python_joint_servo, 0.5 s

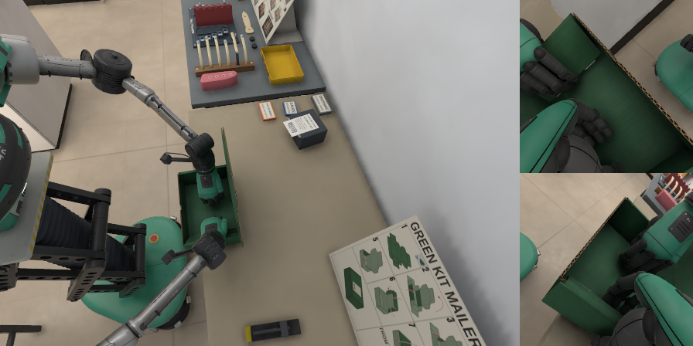R joints 43 39 -65 84 82 -57 -62, 440 -111 829, 6 -9 -99, -1 100 -9, 44, tips 15 26 124, 21 85 125, 4 85 125, -13 81 122, -27 77 110. L joints 55 28 -80 80 70 -64 -43, 439 65 826, 4 35 -94, 3 93 35, 34, tips 15 -22 124, 21 -70 126, 4 -72 126, -13 -72 121, -28 -74 109. Torso joints 364. Base. Camera 515 -365 1645, 12 49 -86, 98 -20 2
right.servo_j([0.758, 0.688, -1.138, 1.473, 1.429, -1.002, -1.079])
right.gripper.move(0.044)
right.move_thumb(0.015, 0.026, 0.124)
right.move_index(0.021, 0.085, 0.125)
right.move_middle(0.004, 0.085, 0.125)
right.move_ring(-0.013, 0.081, 0.122)
right.move_little(-0.027, 0.077, 0.110)
left.servo_j([0.969, 0.482, -1.401, 1.393, 1.229, -1.120, -0.756])
left.gripper.move(0.034)
left.move_thumb(0.015, -0.022, 0.124)
left.move_index(0.021, -0.070, 0.126)
left.move_middle(0.004, -0.072, 0.126)
left.move_ring(-0.013, -0.072, 0.121)
left.move_little(-0.028, -0.074, 0.109)
torso.move(0.364)
base.move(0.000, 0.000, 0.000)

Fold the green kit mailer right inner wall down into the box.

right.servo_j([0.757, 0.691, -1.135, 1.471, 1.434, -1.003, -1.085])
right.gripper.move(0.021)
right.move_thumb(0.016, 0.039, 0.121)
right.move_index(0.021, 0.076, 0.125)
right.move_middle(0.004, 0.081, 0.125)
right.move_ring(-0.013, 0.079, 0.122)
right.move_little(-0.027, 0.081, 0.109)
left.servo_j([0.960, 0.474, -1.415, 1.374, 1.216, -1.116, -0.758])
left.gripper.move(0.045)
left.move_index(0.023, -0.093, 0.126)
